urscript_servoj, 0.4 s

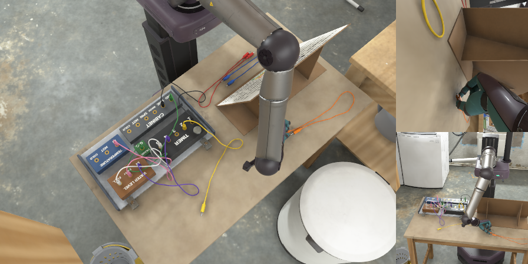R joints 0 92 -21 64 64 87 136, 490 57 2, 22 67 -71, -93 37 6, 0, tips 14 37 125, 16 59 126, 7 44 65, -10 42 58, -22 41 53. Torso joints 862. Base. Camera 698 -431 1149, -33 20 -92, 63 78 -5
servoj([0.0083, 1.6042, -0.3591, 1.1195, 1.1167, 1.5124, 2.3802])
rq_move(255)
set_thumb([0.014, 0.037, 0.125])
set_index([0.016, 0.059, 0.126])
set_middle([0.007, 0.044, 0.065])
set_ring([-0.010, 0.042, 0.058])
set_little([-0.022, 0.041, 0.053])
set_torso([0.862])
set_base([0.000, 0.000, 0.0000])

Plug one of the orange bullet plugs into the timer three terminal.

servoj([0.1889, 1.5879, -0.3551, 1.1807, 1.2327, 1.4631, 2.4026])
set_thumb([0.015, 0.044, 0.123])
set_index([0.017, 0.052, 0.124])
set_middle([0.007, 0.044, 0.067])
set_ring([-0.010, 0.041, 0.059])
set_little([-0.021, 0.040, 0.054])
set_base([0.000, 0.000, 0.0001])
